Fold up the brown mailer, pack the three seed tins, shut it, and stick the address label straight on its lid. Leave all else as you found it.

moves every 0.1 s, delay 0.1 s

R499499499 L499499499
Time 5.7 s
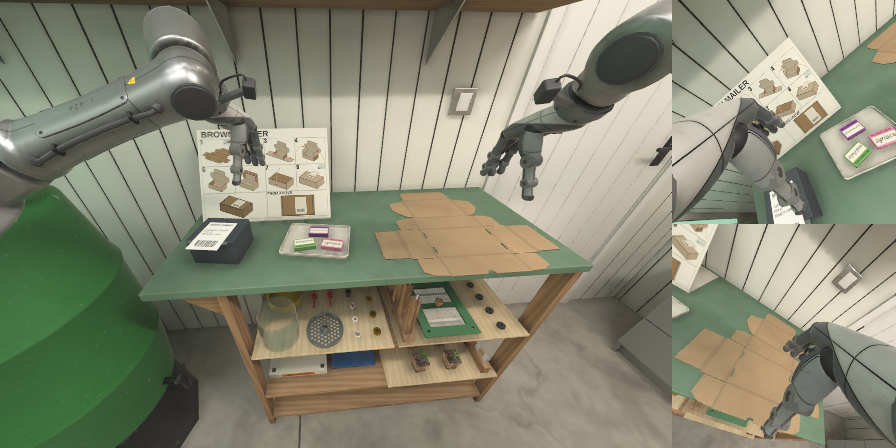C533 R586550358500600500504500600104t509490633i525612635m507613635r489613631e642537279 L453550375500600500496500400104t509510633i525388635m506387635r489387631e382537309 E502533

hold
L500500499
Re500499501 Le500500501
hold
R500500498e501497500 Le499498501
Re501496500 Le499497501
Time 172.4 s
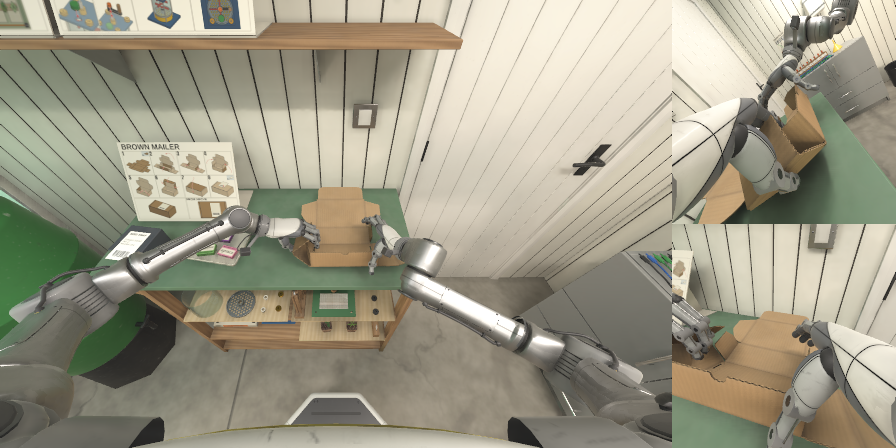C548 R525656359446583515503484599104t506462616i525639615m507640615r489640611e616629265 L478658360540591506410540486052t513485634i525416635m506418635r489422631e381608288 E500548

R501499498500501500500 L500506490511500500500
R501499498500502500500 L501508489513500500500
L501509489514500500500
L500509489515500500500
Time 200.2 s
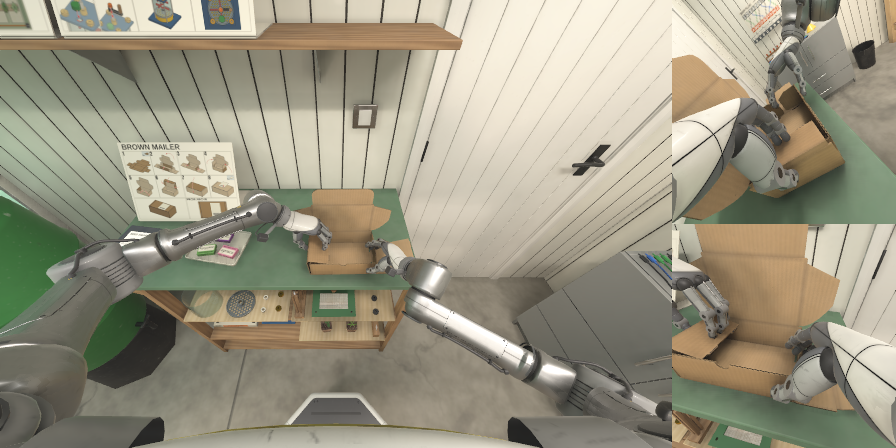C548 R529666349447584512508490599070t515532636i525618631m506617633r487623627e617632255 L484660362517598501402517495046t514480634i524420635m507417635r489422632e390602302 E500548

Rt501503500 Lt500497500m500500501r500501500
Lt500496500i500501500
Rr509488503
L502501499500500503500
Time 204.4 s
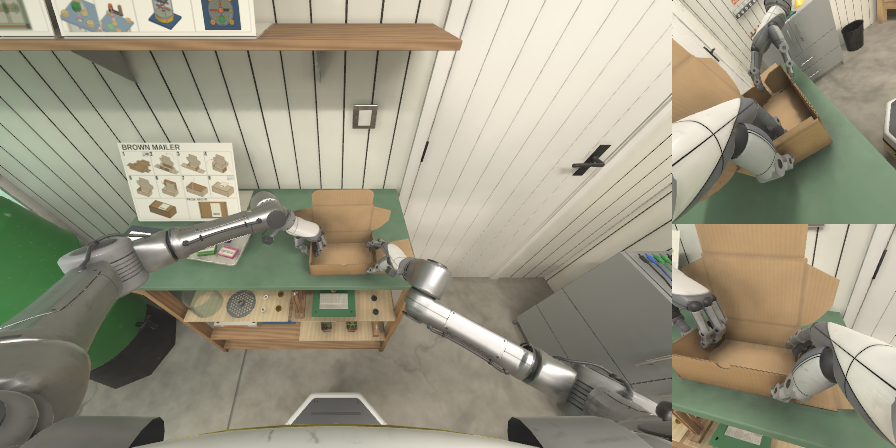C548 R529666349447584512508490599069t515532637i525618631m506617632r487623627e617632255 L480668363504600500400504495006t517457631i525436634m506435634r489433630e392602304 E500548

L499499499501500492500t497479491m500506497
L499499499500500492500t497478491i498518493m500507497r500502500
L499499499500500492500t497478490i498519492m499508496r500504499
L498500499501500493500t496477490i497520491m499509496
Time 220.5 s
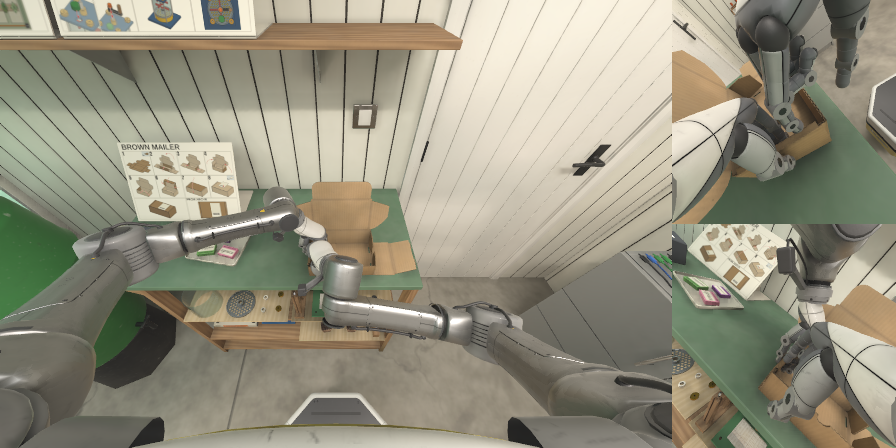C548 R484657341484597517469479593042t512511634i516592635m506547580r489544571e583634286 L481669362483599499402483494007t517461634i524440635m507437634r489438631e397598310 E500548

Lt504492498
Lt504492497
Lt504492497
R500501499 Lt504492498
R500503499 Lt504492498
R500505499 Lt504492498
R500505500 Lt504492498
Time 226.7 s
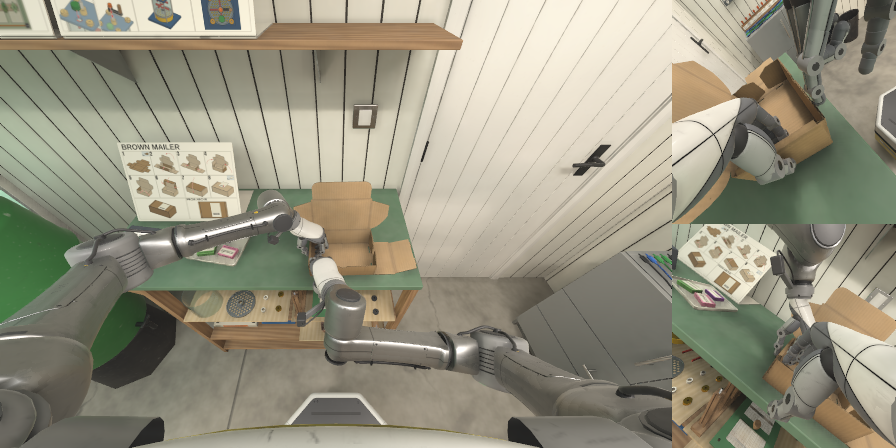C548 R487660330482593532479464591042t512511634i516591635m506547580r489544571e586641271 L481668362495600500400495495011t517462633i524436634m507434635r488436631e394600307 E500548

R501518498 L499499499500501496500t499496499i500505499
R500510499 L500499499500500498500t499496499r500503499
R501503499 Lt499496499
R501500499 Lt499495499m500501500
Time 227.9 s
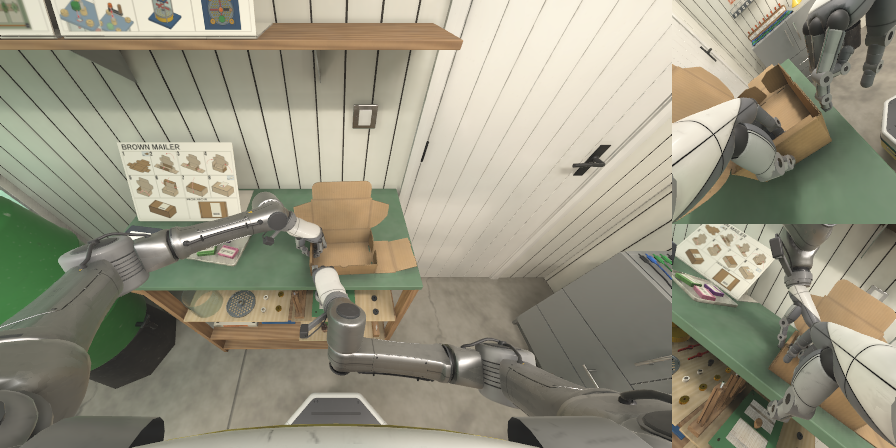C548 R488666331482592534480462590042t512511634i516591635m506547580r489544571e588641270 L481668362500600500400500496006t517460633i524438635m506437634r488438631e393600306 E500548

R502499505500498500500 Lt498494498
R502499504 Lt498494498
Lt497493498
Ri499503500 Lt497493498
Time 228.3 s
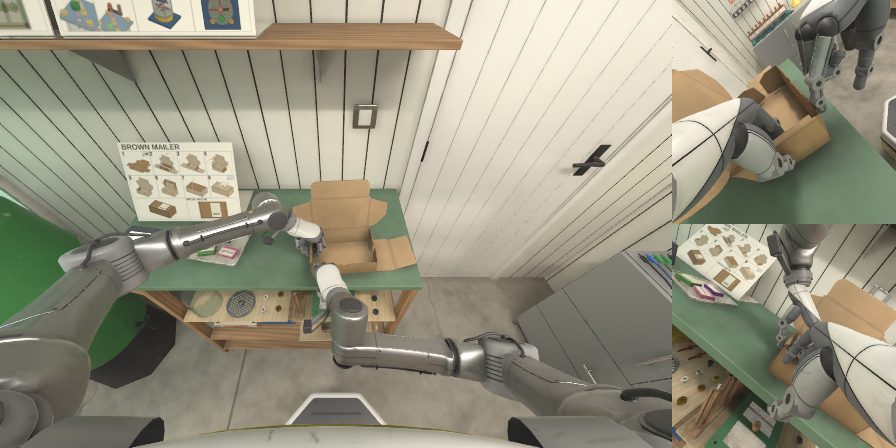C548 R489666333481592534478462590041t512511634i517588635m506547580r489544571e589640271 L481668362500600500400500496006t517460633i524438635m506438635r488439631e393600305 E500548

R501500500 Lt497493498m500502499
Ri499504501 Lt497493498i500506498
R502499498500499500500i500505501 Lt497493498
R505494491499497500500i500505500 Lt497493498
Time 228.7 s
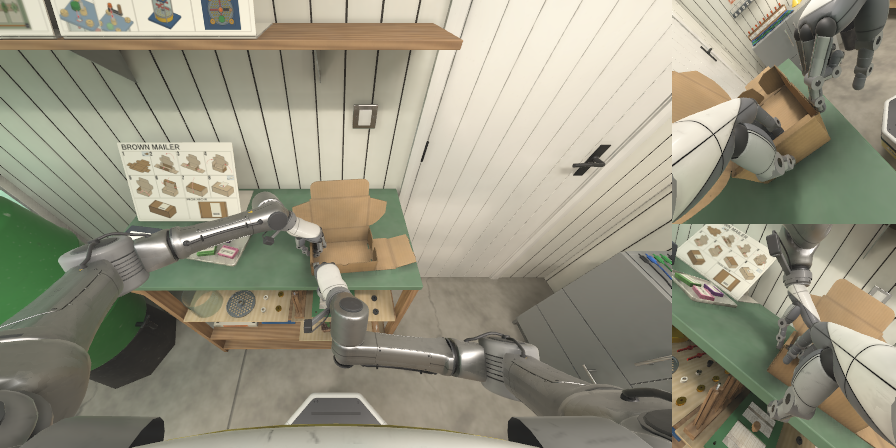C548 R489666332481592534477462590041t512511634i516589636m506547580r489544571e590640271 L481668362500600500400500496006t517460633i525438635m506438634r488439631e393600306 E500548

R509487487498497501500 Lt496493498m500502499
R514476492495499503500i500500499e515493504 Lt496493498
R520468501492502505500i500498500e518488510 Lt496493497m500503499
R528468512490503508500e525484510 Lt496493497
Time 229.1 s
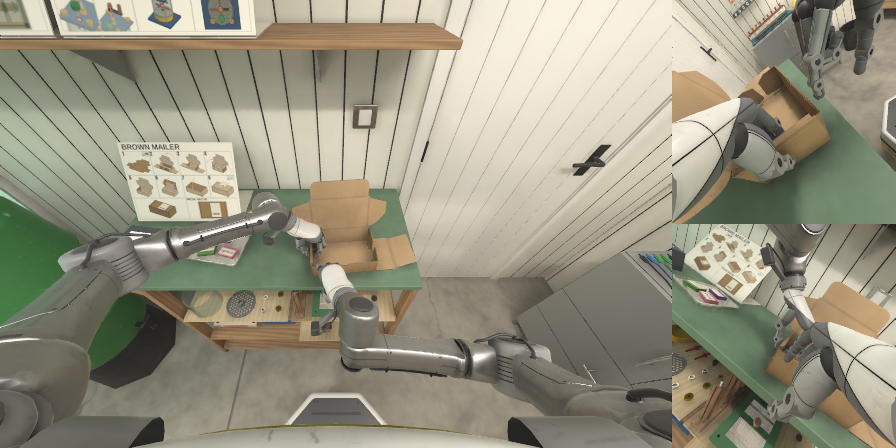C548 R494658329477593528476466591043t512511634i516593635m506547580r489544571e597637272 L481668362500600500400500496006t517460634i525438635m506438634r488439630e393600306 E500548

R534474521490504510500e532480506 Lt496493498
R538486528492505511500e535479501 Lt496493498
R540496533493505511500 Lt495492498r500499500
R540501534494505512500 Lt495492498
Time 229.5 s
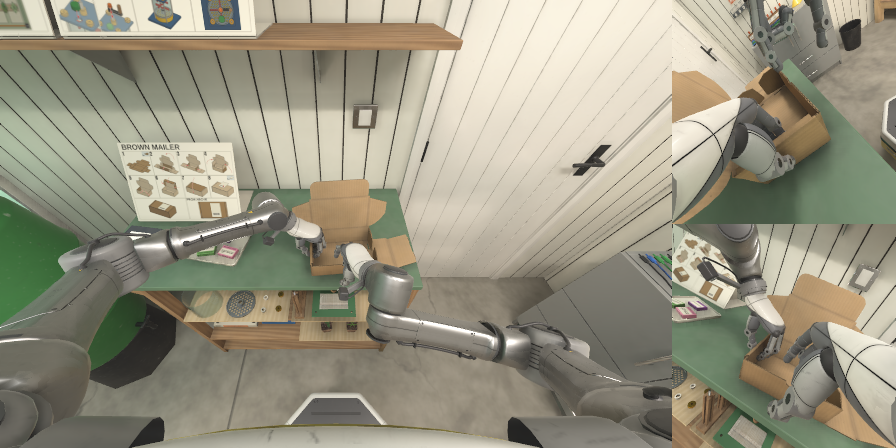C548 R508650339464592517487477596042t512511634i516592636m506547580r489544571e612628273 L481669362500600500400500496006t517460633i525439635m506439634r488439630e393600305 E500548

R538501533494505512500 Lt495492498
R535500530494504511500 Lt495492497
R530500526495504509500 Lt495492497i499506498m500503498
R522501519497503506500e512488501 Lt495492497
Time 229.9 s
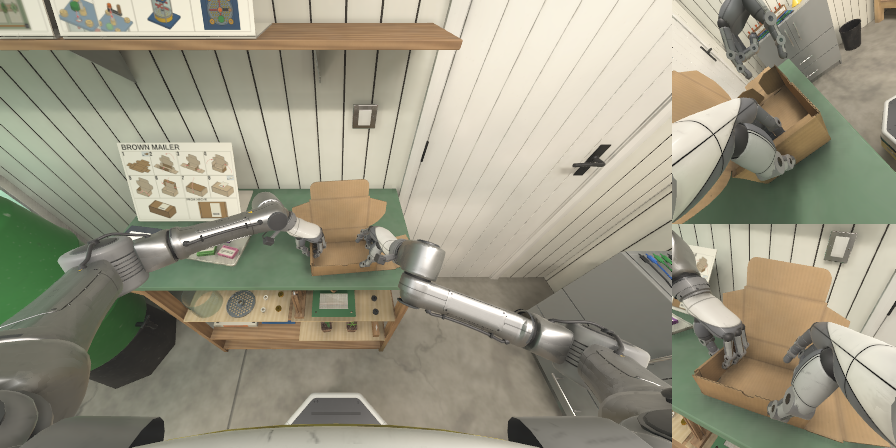C548 R523650353450586511496485599042t512511634i516592636m506547580r489544571e622621270 L481668362500600500400500496005t517460634i525438635m506439634r488438630e393600305 E500548

R514500511499502504500e507492502 Lt495492497
R506499504 Lt495492497
R501499500 Lt495492497
Lt495492498
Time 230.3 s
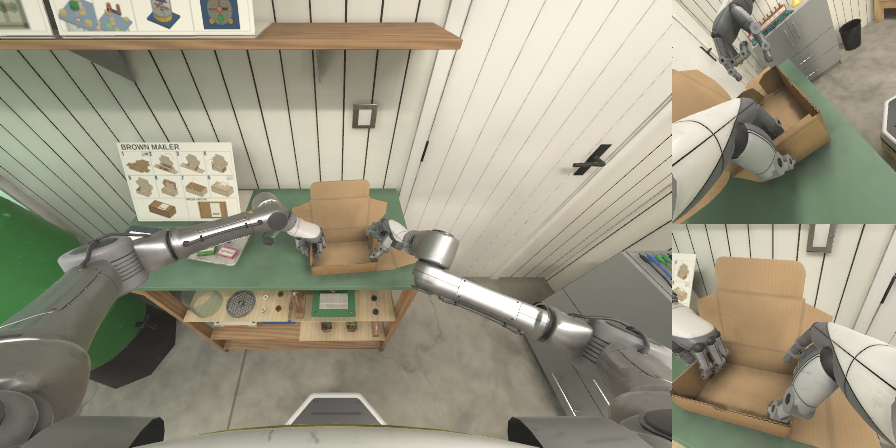C548 R528650358445583510499487599042t512511634i516592636m506547580r489544571e624618270 L481668361500600500400500496005t517460633i525438635m506439634r488438630e392600305 E500548

Lt496492498
Lt496492498
Lt495492497
R499500498 Lt495492497
Lt495492497
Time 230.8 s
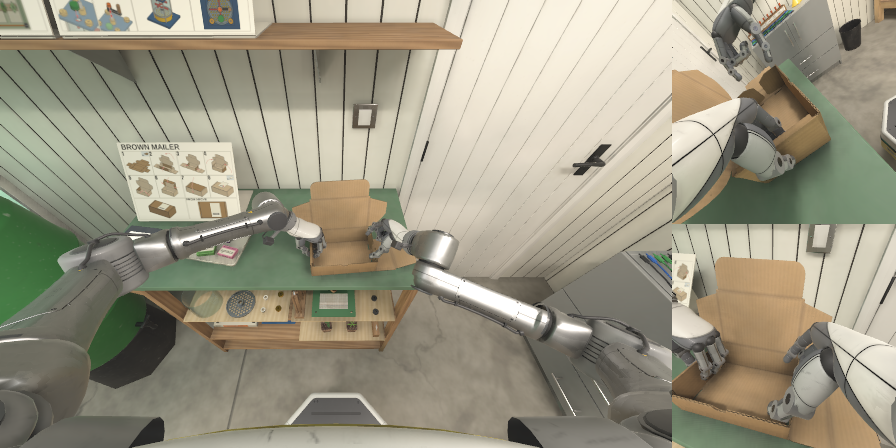C548 R528651358446583510499487599042t512511634i516592636m506547580r489544571e624619270 L481668361500600500400500496005t517460634i525438635m506439634r488438630e393600305 E500548

Lt495492497
Lt495492497
Lt495492498
Lt495492498
Rt500499500i501501500m500500501 Lt495492498
Rt499494501i503507501m499502516r500498508 Lt495492497
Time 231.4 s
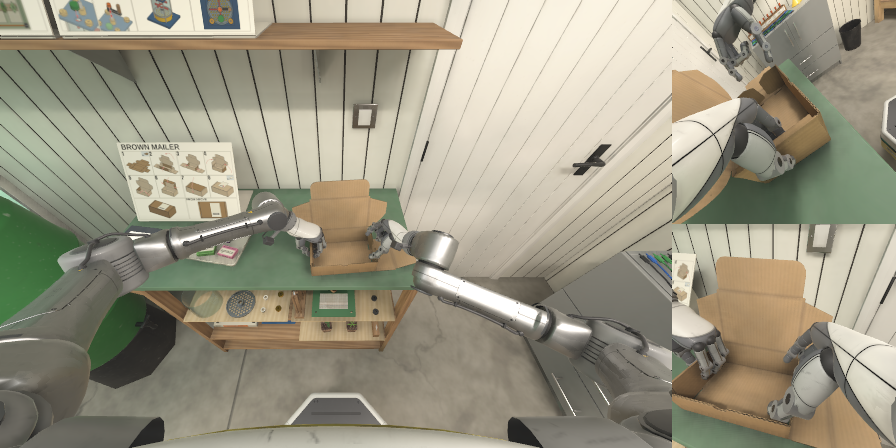C548 R528651358446583510499487599042t512511634i516592636m506547581r489544571e624619270 L481668361500600500400500496005t517460634i525438635m506439634r488438630e393600305 E500548

Rt498487501i505512501m499514538r499502530 Lt495492497
Rt498484500i506517499m500547549r498534555 Lt495492497
Ri505510499m501560534r500564548 Lt495492497
Rt499492498i504506499m501546513r501558523 Lt495492497
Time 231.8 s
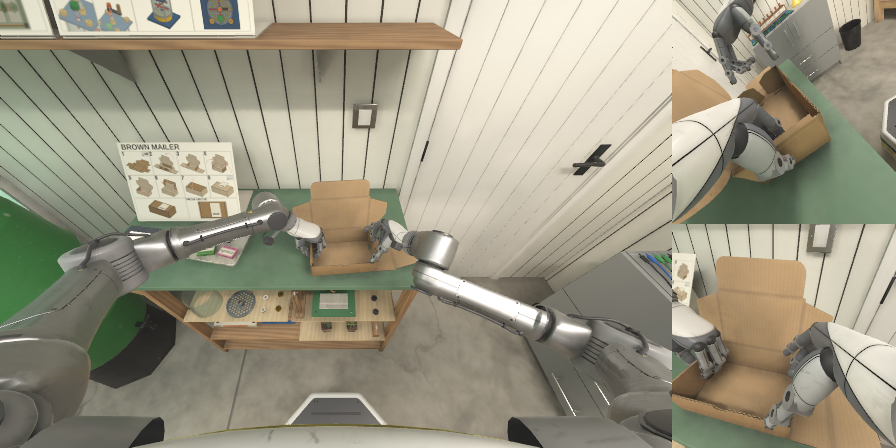C548 R528651358446583510499487599090t509494634i523610636m506591634r488577630e624619270 L481668361500600500400500496005t517460634i525438635m506439634r488438630e393600305 E500548

Ri502503499 Lt495492497
Rm500507499r500513498 Lt495492497
Rr500508499 Lt495492498
R500504499 Lt495492498m500503499
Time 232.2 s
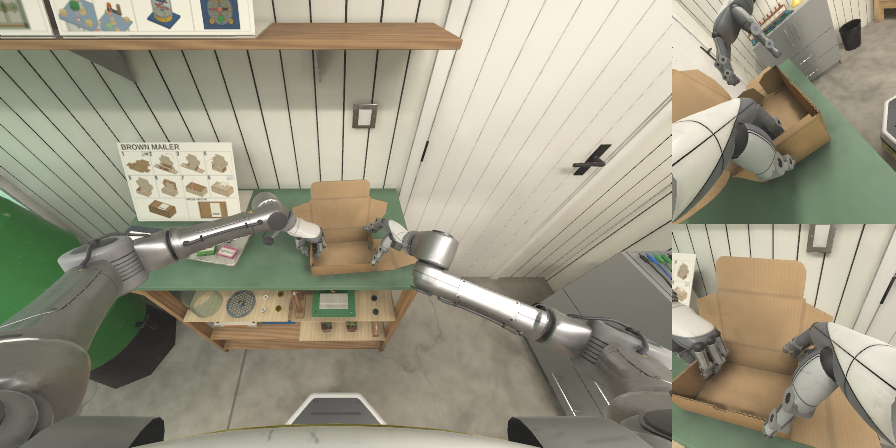C548 R528651358446583510499487599104t509490633i525610636m506612635r489611631e624619270 L481668361500600500400500496005t517460633i525438635m506439634r488438630e393600305 E500548

R500512500 Lt495492497
R501516500 Lt495492497
R501515499 Lt495492497
R501513499500500500500 Lt495492498
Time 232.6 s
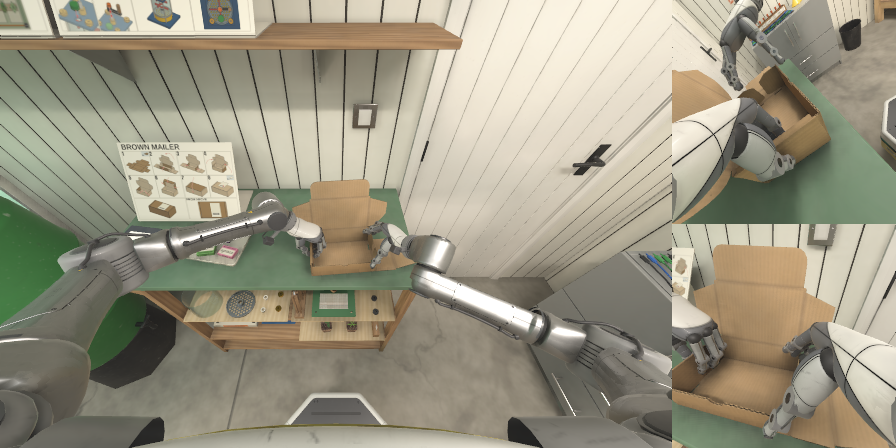C548 R529657358446583510499487599104t509490633i525610636m506613635r489613631e623621268 L481668361500600500400500496005t517460633i525438635m507439634r488438630e393600305 E500548

R500510499 Lt495492498
R499509499 Lt495492498
R499507499 Lt495492497
R500505499 Lt495492497
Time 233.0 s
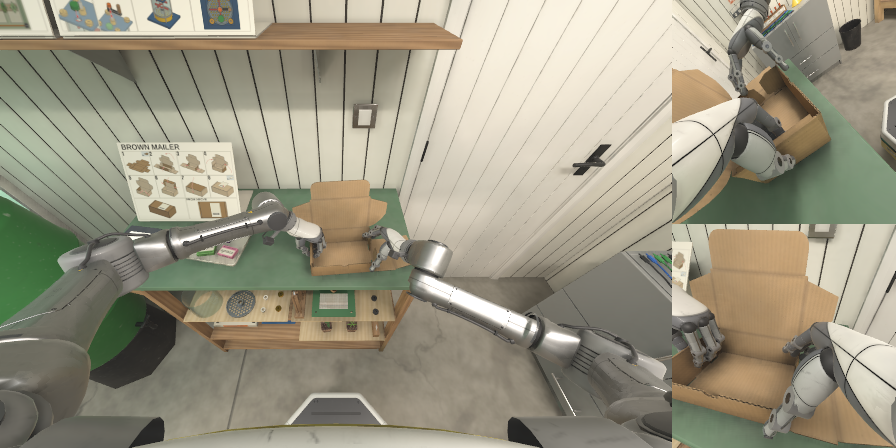C548 R529661358446583510499487599104t509490633i525610636m508613635r489614631e621623267 L481668362500600500400500496005t517460634i525438635m507439634r488438630e393600305 E500548

Rm499500501 Lt495492497
Rm498500501 Lt495492497
Lt495492497
Rm497499501r500499501 Lt496493498i499505499
R500502499 Lt498497499i500502499m500501499
R500503498498500500500 L501499499t500500501i500500499m500499500
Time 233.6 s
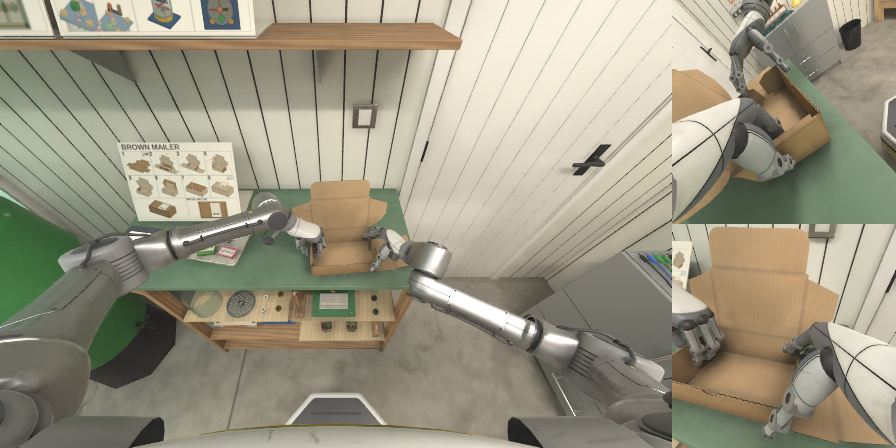C548 R529661358446583511499486599104t509490633i525610636m508613636r488614632e621624266 L481668362500600500400500496006t517460634i525438635m507438634r488438630e393600306 E500548

R500503497m497499500r501499500 L502499499t500501500i500499500r500499500
R500504497497500500500m496499500 Lm500499500
R500504496m496498500r502497500 Lt500500499i500499500m500499500r500498500
R500504496 L501500500t500500499i500499500m500498500r500497500
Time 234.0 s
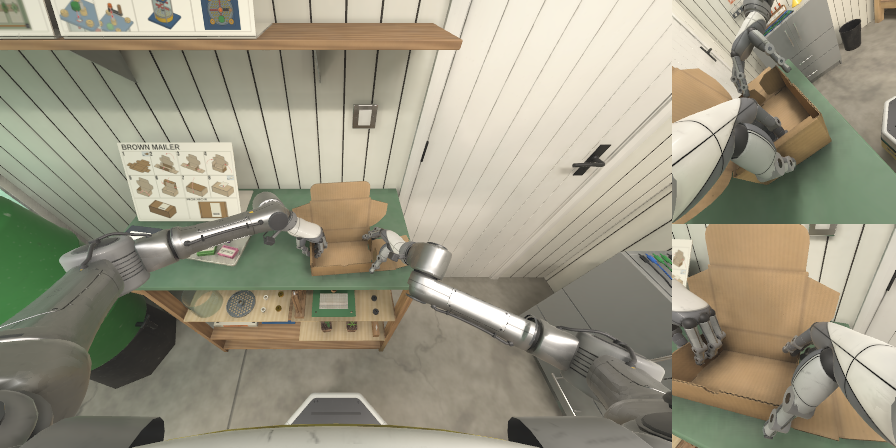C548 R529662357446584510499488599104t509490633i525610636m508613635r488615631e621624266 L482668362500600500400500496011t516463634i525436635m507436635r488437630e393600306 E500548

R500505496 Lt500500499i500499499
R500505497497500500500m495499500r502496501
R500504497r503496501 L500499499
R500505496
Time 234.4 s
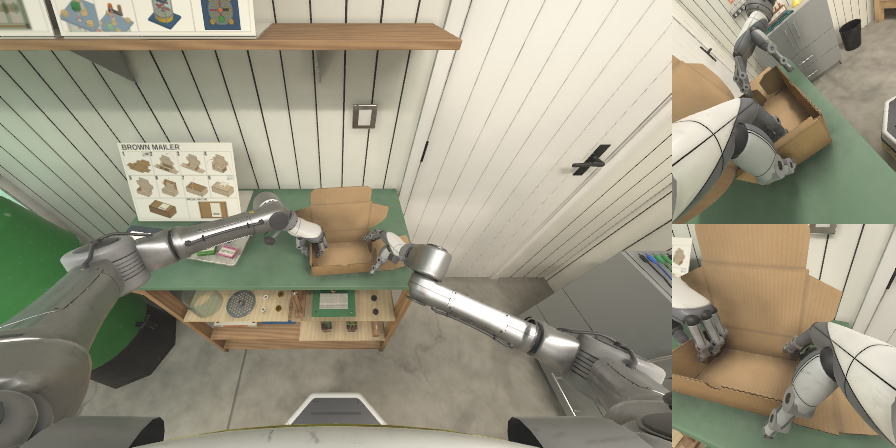C548 R529663356446584509499488599104t509490633i525610636m508612635r488615631e621624266 L482668362500600500400500496014t516465634i525434635m507435635r488435630e393601306 E500548

R500505496m495500501r503495501 Lt500498500
R500505496497500501500 Lt500501501i499498501m500499501r500498501
R500505497m494499501r503493502 Lt500498500i499500500m499500500r500502501
Lt500493498i499503499m500502499r500504501
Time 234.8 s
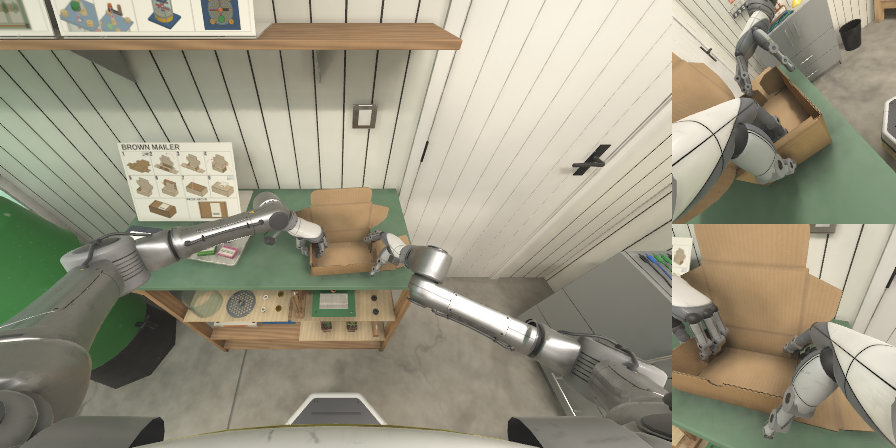C548 R529663356446583510499488599104t509490633i525610636m508615635r488616631e621625265 L482668362500600500400500496016t516465634i525433635m506434635r488434631e393600306 E500548

R500505498m493497501 Lt500494498m500502499
Rm493496501r504492502 Lt500496499
Lt500497499r500502499
R500505498496500500500m493495501r504491502 Lt500496499i500501500
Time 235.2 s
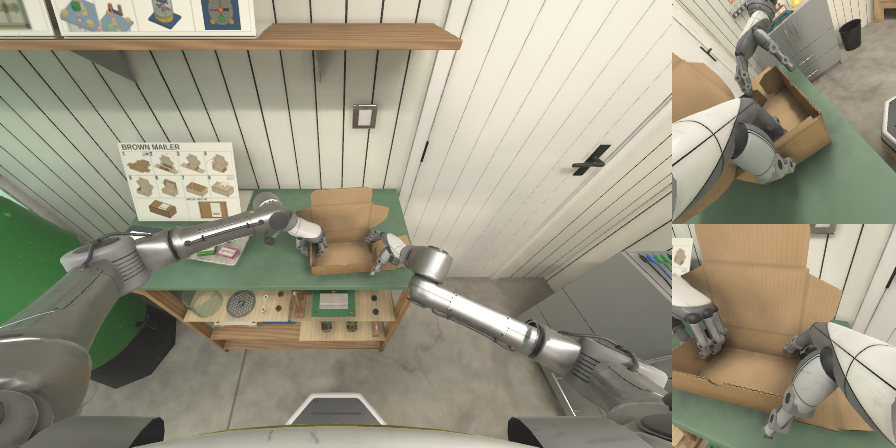C548 R529663356446583510499488599104t509490633i525610636m508615635r488615631e621625265 L482668362500600500400500496012t516463634i524435635m506435635r488437632e393600306 E500548

Rt500502500m496497500r502495501 Lt500496499
Rt501506501 Lt500497499
Rt501508501 Lt499497499
Rt501510501m495497501 Lt499498500i501500500
Rt501510501 Lt499499500
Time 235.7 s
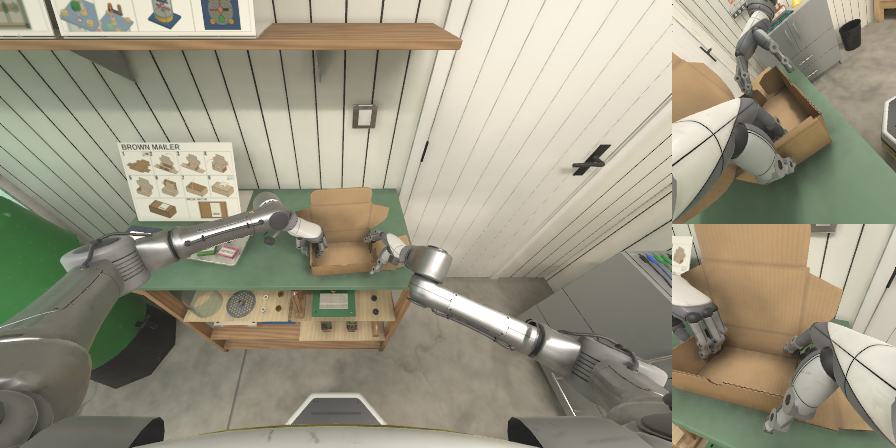C548 R529663355446584509499488599099t510497634i525610636m509615634r488615631e621624265 L482668362500600500400500496013t516464634i525435635m506435635r488438631e393600306 E500548

Rt502510501m497498501r502497501 Lt499499500r500501500
Rt502509500 Lt499499499i499499500
Rt501508500 Lt499499500m500500501
Rt501507499m496497501 Lt499500500
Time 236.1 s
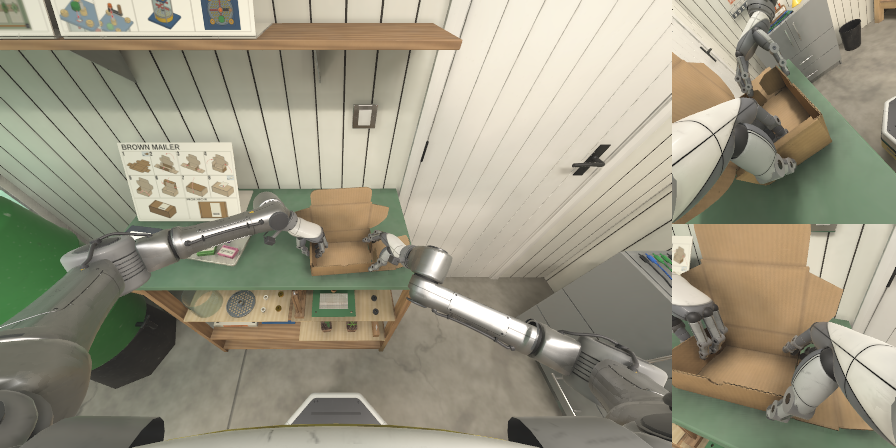C548 R529663355446584509499489599087t512510635i525610636m509615635r488616631e621624265 L482668362500600500400500496014t516465634i525434635m506435635r488437632e393600306 E500548

Rt501508499 Lt500497499i500501500
Rt502510499m497497500 Lt500498499
Rt502510500m497497501
Rt501507500 Lt500499500
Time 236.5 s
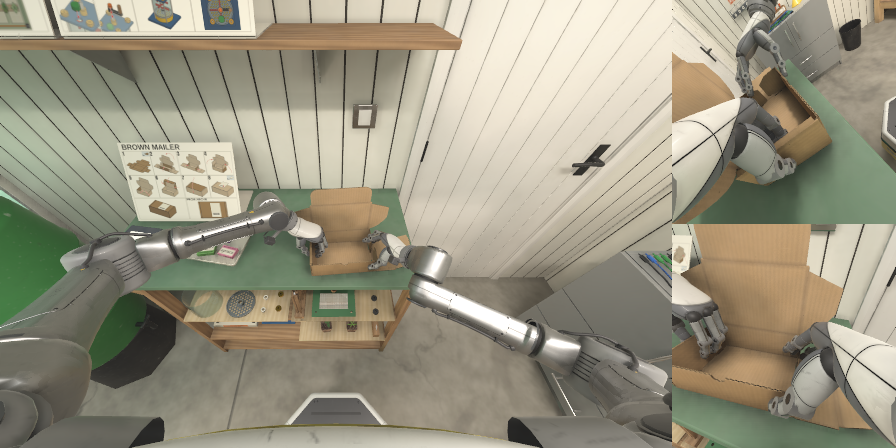C548 R529664355446584509499489599080t513516634i525610636m510615634r488616631e621624265 L482668362500600500400500496014t516465634i525434635m506435636r488437632e393600306 E500548

Rt501504500r501497501 L500500499500500499500t500492498i500503499m500502499r501503499
Rt500501500 L499500499t502479493i499511496m500506497r501504498
L499499499500500498500t504466485i498518493m500510495r500506498
L500499499t504464482i497518492m499510495r500506498
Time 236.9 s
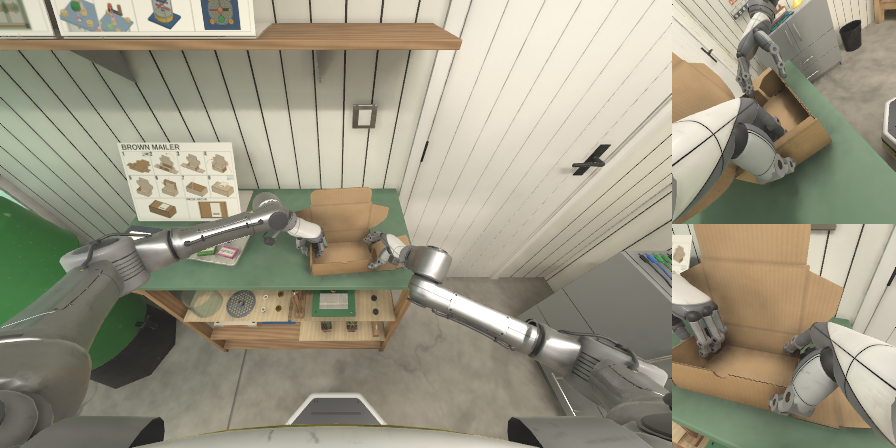C548 R529664355446584508499489599079t513518634i525610635m510615635r488615631e621624265 L481668362501600500400501496005t517459633i525438634m507438634r489439631e393601305 E500548

Rt500497500 L500499499500500498500t503467483i497518492r500506498
Rt499495499 L500499499500499497500t503467483m499509496
L500499499501499497500t503467483r500506497
Rt500499500 L500499499501500497500t503467483
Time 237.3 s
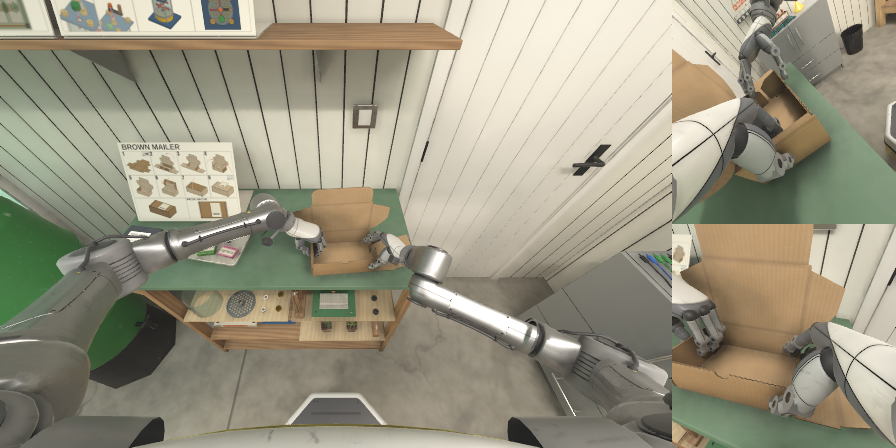C548 R529664355446584508499489599082t513514634i525611635m510615635r488615631e621624265 L481668362505600500400505496003t517458632i524439634m506439634r489440631e392601304 E500548

Rt500502500m498499500 L500499500500500497500t503468483
Lt503468483
Rt500502500 Lt503468484
Rm497498501 L500499499t502468484
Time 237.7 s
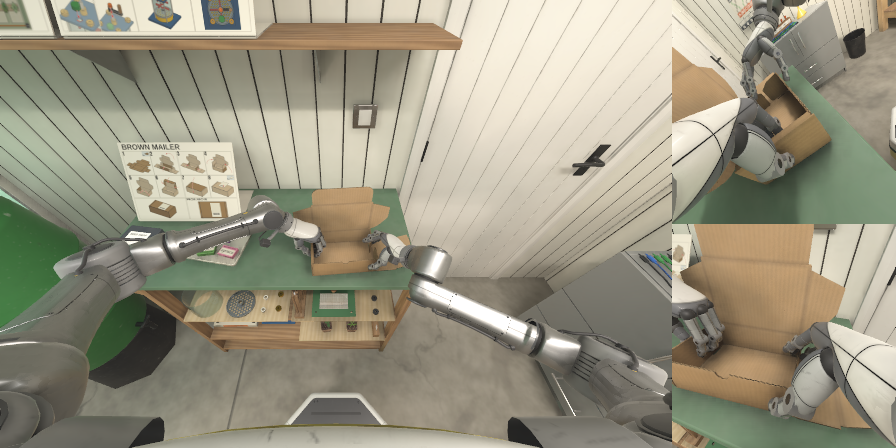C548 R529664355446584508499490599081t513515634i525611635m511615634r488615631e621624265 L481668362508600500400508496003t517458632i524439634m506439634r489440631e391602304 E500548

R500499499500500500500r501498500 L500499499500500500500t502468484
Rm498498500 Lt502468484
Rm499499500r502500500 Lt502468484i498519492m500510495
R500500499 Lt502468484
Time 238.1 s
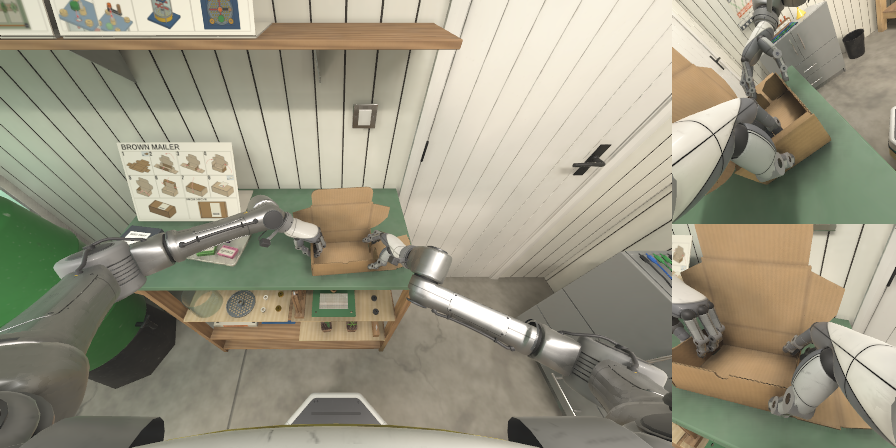C548 R529664355446584509499489599080t513516634i525611635m510615634r488614631e621624264 L481668361507600500400507497003t517458632i525438634m506439634r489440631e391602303 E500548

Rr501500500 Lt502469484
Rr501500500 L500499499500499499500t502468483
R500502499498500501500m498498500 L499499499501499497500t502468483
R501503498497500501500m498498501 L499499499501499495500t502468483
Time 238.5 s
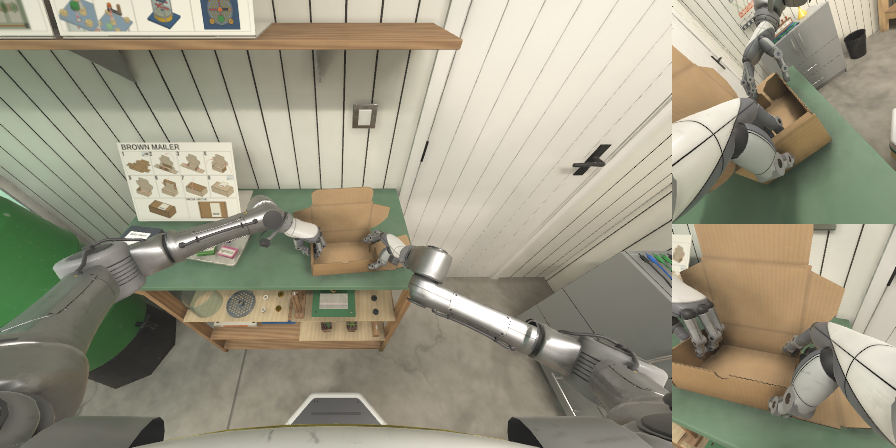C548 R529664355446584508499490599081t513516634i525611635m511615634r488615631e621624265 L481668362509600500401509496003t517458632i527439634m506439634r489439631e391602303 E500548

Rr501500500 L499499499501499496500t501468484
L499499500501500497500t501469484
Rm497497501 L499499500500500498500t501469484
L499499499500500498500t501469484
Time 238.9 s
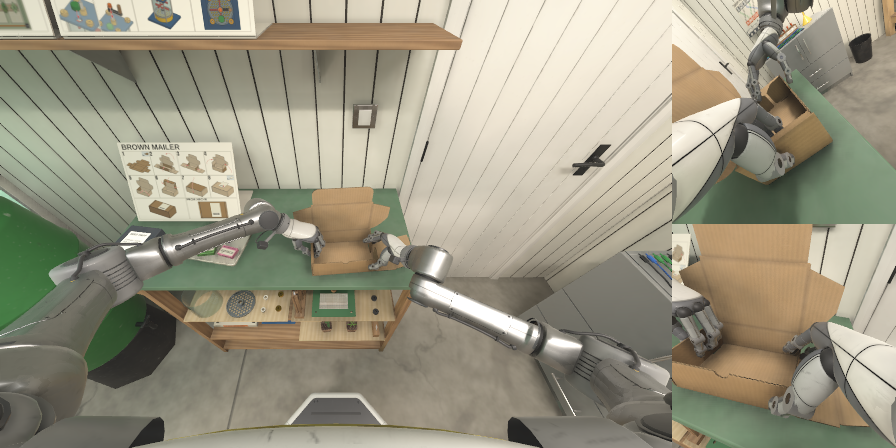C548 R529664355446584507499491600081t513516634i525611635m511615635r488616631e622624265 L481668362514599501401514495003t517458632i527439634m506439634r489439631e390603301 E500548

L499499499500500498500t501469485
R499502499 L499499499500500498500t501469485
Lt501469485i494519491
L499499499501500499500t501469484m500511494
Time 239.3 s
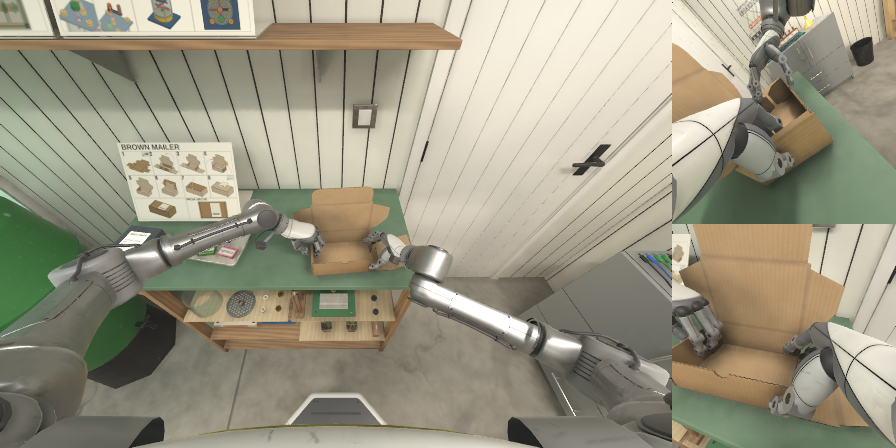C548 R529664355446584508499490600081t513516634i525611635m511615635r488615631e622624265 L481668362516599501401516495003t517458632i525438634m506439634r489439631e389604301 E500548

Lt501469484
L499499499500499499500t501470485i501520491
Lt500470485
Lt500470485
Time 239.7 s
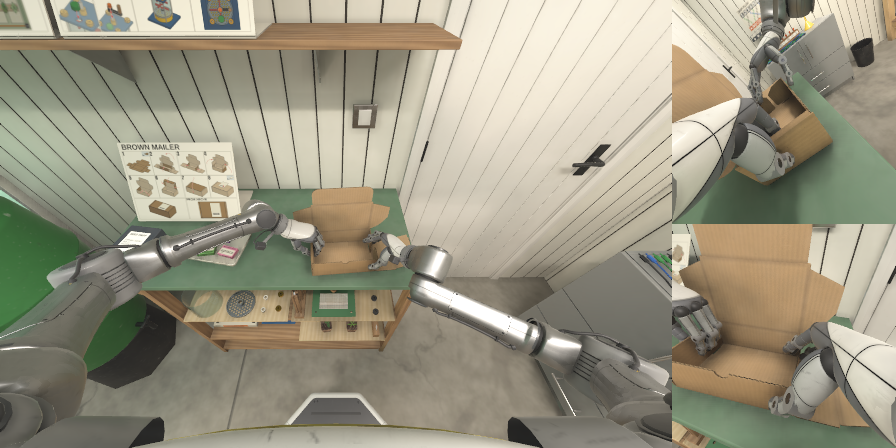C548 R529664355446584508499490600081t513516634i525611635m511615635r488615631e621624265 L481668362517598501402517495003t517458632i525439634m507439634r489439631e389604300 E500548

Lt500470485i496519491
L500499499500500501500t500470485
L500499499500500503500t500470485
L501499500500500504500t500470485
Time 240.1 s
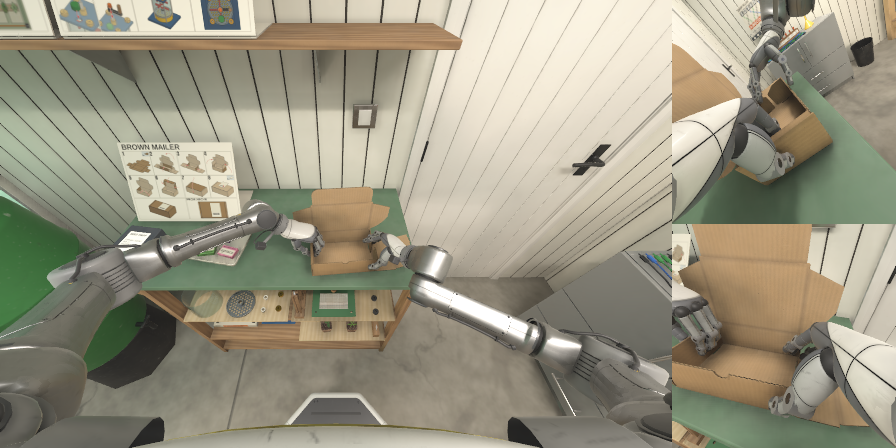C548 R529664355446584508499490600081t513516634i525611635m511615635r488615631e622624265 L481668362515599501401515495003t517457632i521438634m507438634r489439631e390603301 E500548

L501499500500500505500t500470485i500520491
L501499500500499506500t499470485
L501500499500499506500t499470485
L501500499500500506500t499470485
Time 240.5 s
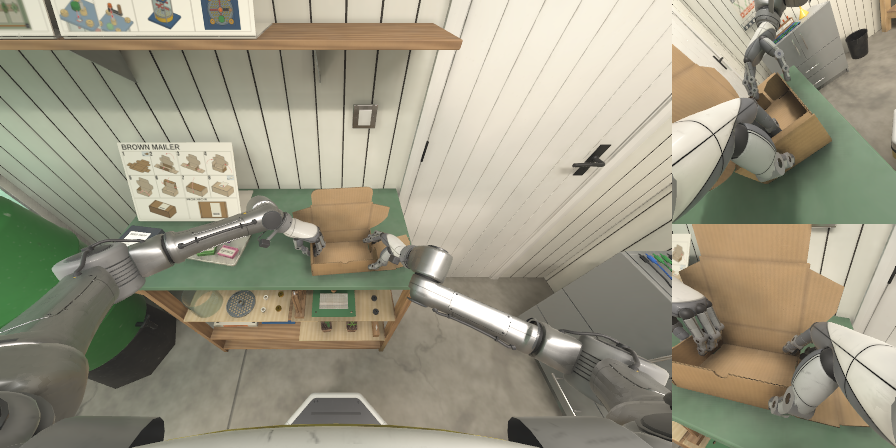C548 R529664355446584508499490600081t513516634i525611635m511615635r488615631e622624265 L481668362506600500400506495003t517458632i521439634m507439634r489439631e391602303 E500548

L501500500500500506500t499470485i500519491
L501500500500499506500t499470485
L501500499500499506500t499469485
L501501499500500506500t498469485
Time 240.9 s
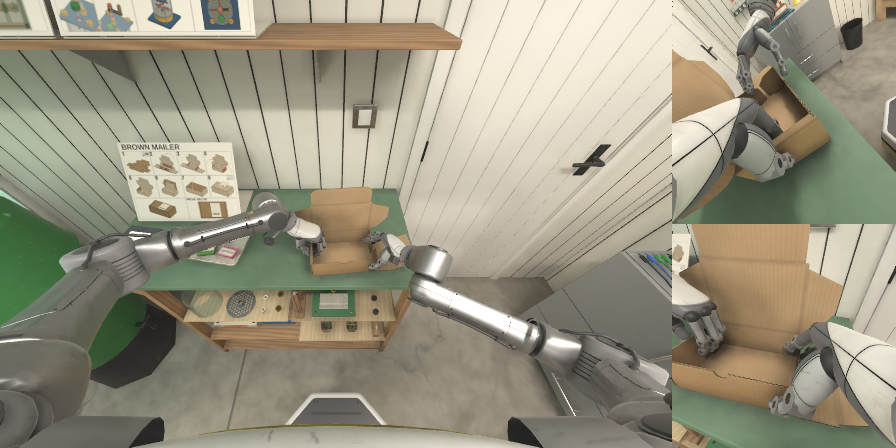C548 R529664355446584508499490600081t513516634i525611635m511615635r488616631e621624265 L481669362497600500400497495003t517459633i522439634m507439633r489440631e393600306 E500548

L501502499500500507500t498469485i500518492r500505498
L501503499500500506500t498468484
L501503499500500505500t498468484i498516492
Rr502498501 L500504498500500505500t498468483i496515493
